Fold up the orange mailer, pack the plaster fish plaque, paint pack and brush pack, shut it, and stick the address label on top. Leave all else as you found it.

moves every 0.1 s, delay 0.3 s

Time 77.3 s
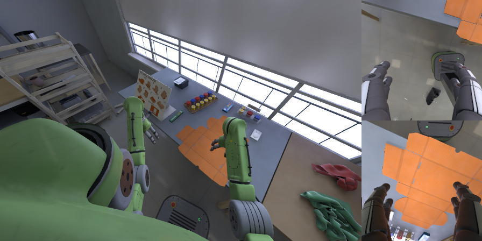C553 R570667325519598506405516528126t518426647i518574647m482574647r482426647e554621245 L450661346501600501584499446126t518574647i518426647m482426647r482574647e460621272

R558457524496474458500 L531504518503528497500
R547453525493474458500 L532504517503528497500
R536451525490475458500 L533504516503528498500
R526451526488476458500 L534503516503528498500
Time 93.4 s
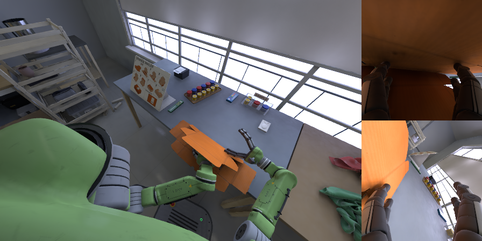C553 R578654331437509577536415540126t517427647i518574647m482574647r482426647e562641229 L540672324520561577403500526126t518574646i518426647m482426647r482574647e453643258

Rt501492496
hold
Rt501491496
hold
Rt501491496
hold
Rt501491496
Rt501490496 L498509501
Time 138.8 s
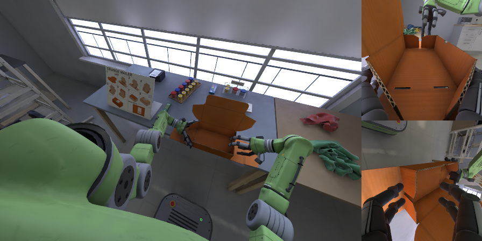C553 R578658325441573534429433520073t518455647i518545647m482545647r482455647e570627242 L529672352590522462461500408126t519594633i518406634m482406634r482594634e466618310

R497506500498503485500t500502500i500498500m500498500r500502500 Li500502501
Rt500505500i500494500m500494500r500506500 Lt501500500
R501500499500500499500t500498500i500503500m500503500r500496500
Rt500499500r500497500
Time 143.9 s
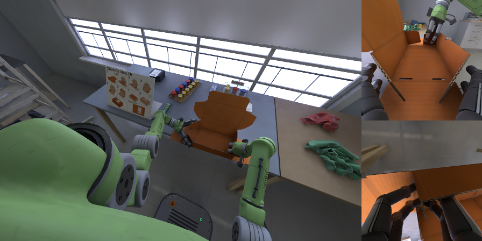C553 R578671325489592537407477530000t518484644i518498642m482506646r482493646e558636233 L523671354590529468466500406126t518592634i518406634m482411637r482590637e464620304

R500510498 L497499500t500494505i500504503m500507505r500494505e499500502
R499508498 L498499500t500493506i500506505m500506503r500494504
Rt500513495m500467478r500533479 L499499501t500490507i500510507m500511502r500492503
L499498501t500489505i500511507m500504501r500491502
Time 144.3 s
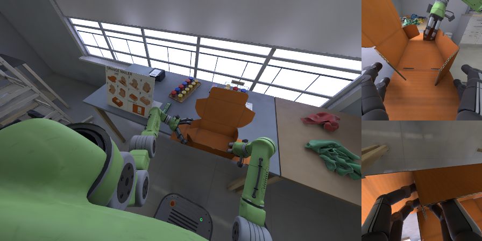C553 R578672325489592537407477530000t518485643i518498642m482506646r482493646e558635232 L516670356588534468466500406126t518585639i518415639m482423644r482578643e462620304

Lt500490503i500512504m500504500
Lt500492501i500511502r500497500
Lt500494500i500506501m500504500r500496500
Lt500498500i500505500m500504500r500496500
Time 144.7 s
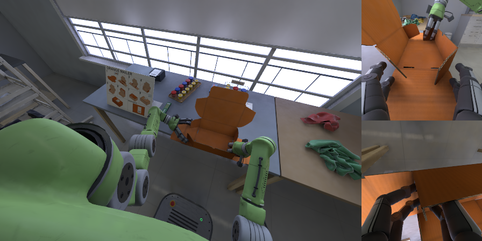C553 R578672325489593536407478530000t518485643i518498642m482506646r482493646e558635233 L516669357588534468466500406126t518575646i518422644m482431647r482570647e462619305

Lt500498500i500505500
Lt500498500i500505500
Lt500497500
Lt500496501i500508502m500508501r500492501
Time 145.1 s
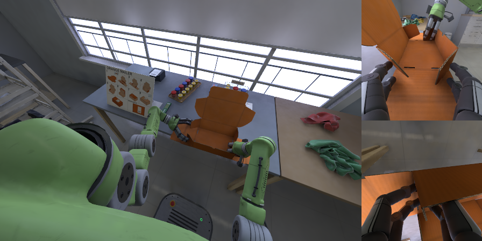C553 R578672325489593536407478530000t518485643i518498642m482506646r482493646e558635233 L516669357588534468466500406118t518566647i518432647m482435647r482564647e462619305

Lt500491502i500517503m500517502r500483502
Lt500488502i500521502m500521502r500479502
Lt500496501i500508501m500507501r500493501
Rm500467477 Lt500495499i500506499m500505499r500495499
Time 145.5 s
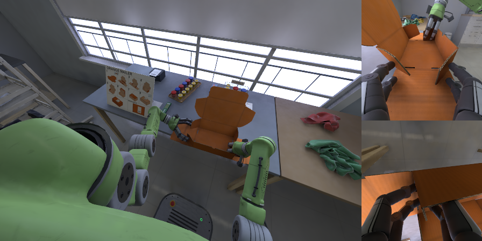C553 R578672325489593536407478530000t518485643i518498642m482506646r482493646e558635233 L516669357588534468466500406109t518563647i518438647m482439647r482562647e462619305

Li500501498m500500498r500499498
Lt500494498i500505498m500504498r500496498
Lt500492499i500507499m500506499r500494499
Lt500491499i500508499m500507499r500493499
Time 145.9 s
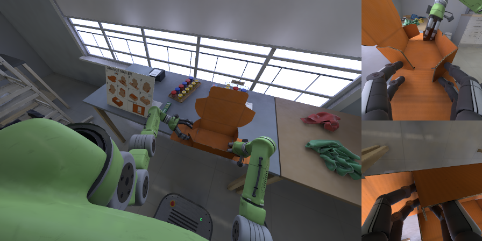C553 R578672325489593536407478530000t518485643i518498642m482506646r482493646e558635233 L516669357588534468466500406085t518554649i518453649m482454649r482546649e462619305

Lt500493499i500507499m500507499r500493499
Lt500498500i500502500m500501500r500499500
Lt500504500i500494500m500492500r500508500
Lt500507500i500489500m500488500r500513500
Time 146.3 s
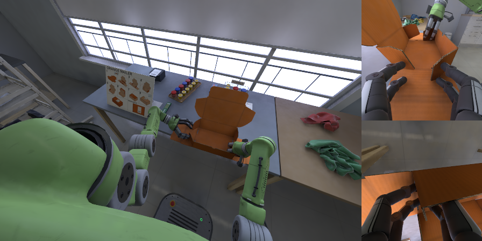C553 R578672325489593536407478530000t518485643i518498642m482506646r482493646e558635233 L516669357588534468466500406070t518545647i518459647m482461647r482539647e462619305

Li500490500m500489500
Lm500494500
hold
hold
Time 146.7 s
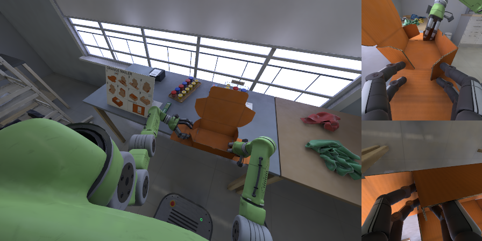C553 R578672325489593536407478530000t518485643i518498642m482506646r482493646e558635233 L516669357588534468466500406074t518546647i518456647m482457647r482543647e462619305

hold
hold
Rt501512495m500466476r500533478
hold
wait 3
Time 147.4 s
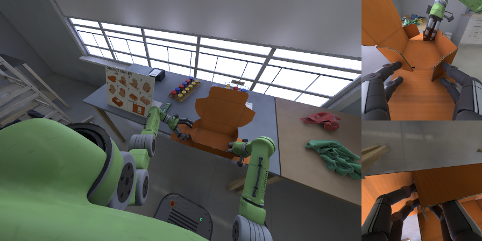C553 R578672325489593536407478530000t519485643i518498642m482505646r482493646e558635233 L516669357588534468466500406083t518549647i518451647m482451647r482549646e462619305

L501500499
hold
hold
L501499499
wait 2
R498503496t500512496i500478486 L500500499500501500500
R497500494501501501500 L500500498
R496500492501502501500 L500499498500502500500
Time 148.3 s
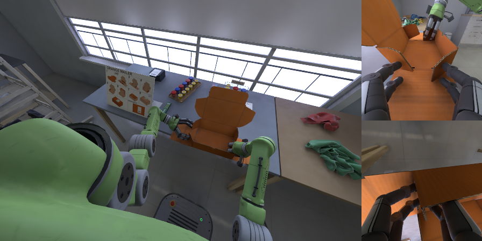C553 R578672325489593536407478530000t519485643i518498642m482505646r482493646e558635233 L516669357588534468466500406083t518549647i518450647m482451647r482549646e462619305

R496500491501502500500 L500499497500502500500
R495501490501503500500 L500499497501503500500
R495501490 L499500497500503500500
R496502492500502501500 L500499498500502500500
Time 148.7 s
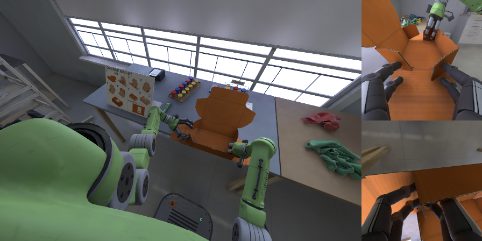C553 R577671323490592537408477532000t518484644i518498642m482505646r482493646e557635231 L515669356588534466464500407083t518549647i518450647m482451647r482549646e462619305

R497502494500502500500t500510496i500483489m500473483r500526485 L500499498500502500500t500502500i500499500m500498500r500502500
Rt500503499i500494497m500490496r500510496 Lt500508500i500493500m500492500r500508500
Rt500499500i500501500m500501500r500499500 Lt500513500i500485500m500487500r500513500
Rt500499500i500501500m500501500r500499500 Lt500515500i500483500m500484500r500517500
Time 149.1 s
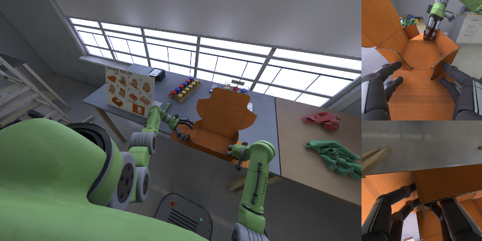C553 R576671320491592537409477535000t518484644i518498643m482505646r482493646e556635228 L515669356587534463461500408084t518550647i518450647m482451647r482549646e462618307

Rt500498500i500501500m500501500r500499500 Lt500514501i500483500m500483500r500517500
Rt500498500i500502499m500501499r500498499 Lt500517497i500484497m500483497r500517497
Rt500493501i500508501m500507500r500493500 Lt500514495i500485493m500483493r500516493
Rt500486502i500523503m500520500r500481500 Lt500514491i500484490m500483490r500517490
